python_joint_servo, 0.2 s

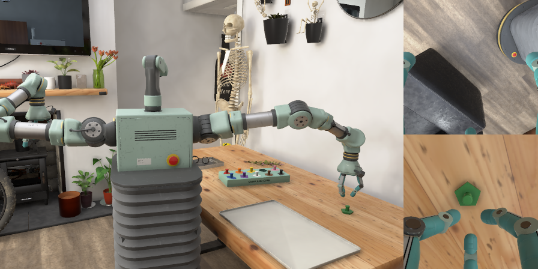R joints 53 115 -119 48 -49 73 19, -80 -816 86, 1 0 -100, 62 78 1, 31, tips 0 -24 147, 20 12 147, -21 12 147. L joints 157 89 -123 121 -144 165 -128, 276 458 287, 0 0 -100, 0 -100 0, 142, tips 0 82 147, 71 -41 147, -71 -41 147. Torso joints 306. Base. Camera -1198 114 609, 95 -24 -21, -24 -97 2
right.servo_j([0.917, 2.014, -2.073, 0.838, -0.857, 1.278, 0.337])
right.gripper.move(0.031)
right.move_thumb(0.000, -0.024, 0.147)
right.move_index(0.020, 0.012, 0.147)
right.move_middle(-0.021, 0.012, 0.147)
left.servo_j([2.741, 1.553, -2.144, 2.119, -2.520, 2.872, -2.226])
left.gripper.move(0.142)
left.move_thumb(0.000, 0.082, 0.147)
left.move_index(0.071, -0.041, 0.147)
left.move_middle(-0.071, -0.041, 0.147)
torso.move(0.306)
base.move(0.000, 0.000, 0.000)

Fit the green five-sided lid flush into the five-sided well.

right.servo_j([1.012, 1.989, -2.182, 0.777, -0.850, 1.275, 0.262])
right.move_index(0.020, 0.012, 0.146)
left.servo_j([2.741, 1.553, -2.144, 2.119, -2.520, 2.870, -2.225])
